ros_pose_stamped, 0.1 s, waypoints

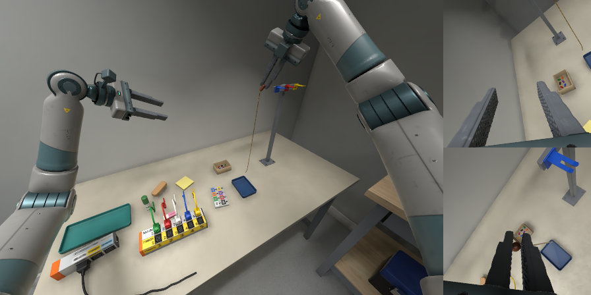R 786 -177 534, 45 22 -86, -46 -77 -44, 13. L 716 239 448, 63 -61 -47, -76 -36 -54, 60. Base. Head 0 33. Camera 146 1 645, 84 0 -55, 0 -100 0
right_pose: {position: {x: 0.7863, y: -0.1773, z: 0.5338}, orientation: {x: -0.921, y: 0.289, z: -0.190, w: 0.181}}
right_gripper: {position: 0.0128}
left_pose: {position: {x: 0.7160, y: 0.2389, z: 0.4477}, orientation: {x: 0.646, y: -0.565, z: 0.512, w: 0.026}}
left_gripper: {position: 0.0599}
base: {forward: 0.0000, left: 0.0000, turn_left: 0.000}
head: {pan: 0.000, tilt: 0.576}

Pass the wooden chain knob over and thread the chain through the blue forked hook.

right_pose: {position: {x: 0.8006, y: -0.2162, z: 0.5446}, orientation: {x: -0.941, y: 0.210, z: -0.235, w: 0.121}}
right_gripper: {position: 0.0099}
left_pose: {position: {x: 0.7161, y: 0.2391, z: 0.4476}, orientation: {x: 0.647, y: -0.565, z: 0.512, w: 0.026}}
base: {forward: 0.0000, left: -0.0003, turn_left: -0.001}
head: {pan: -0.005, tilt: 0.577}
